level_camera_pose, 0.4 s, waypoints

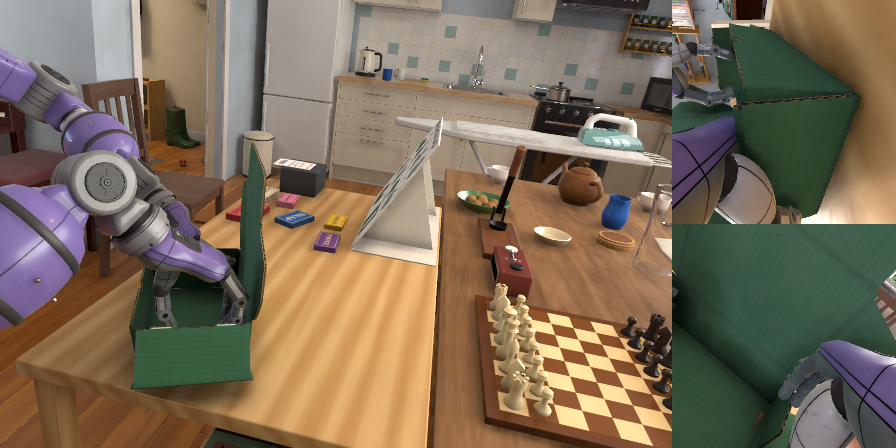R -144 367 548, 3 100 0, 93 -3 38, 54, tips 15 13 124, 21 82 125, 4 82 124, -12 83 122. L -163 411 774, 76 60 24, -29 -2 96, 14, tips 14 -32 124, 21 -62 126, 4 -60 126, -12 -57 122. Base. Camera 1230, 4 36 93, 99 -11 0
R464592387503600500593497538054t500500500i500500500m500500500r500500500 L459603444576560524471498596014t500500500i500500500m500500500r500500500 B500500500

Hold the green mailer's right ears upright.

R464594387501600500593499538051t500501500i500498501m500498501r500498500 L459603444576560524471498596012t501498500m500502499r499501500
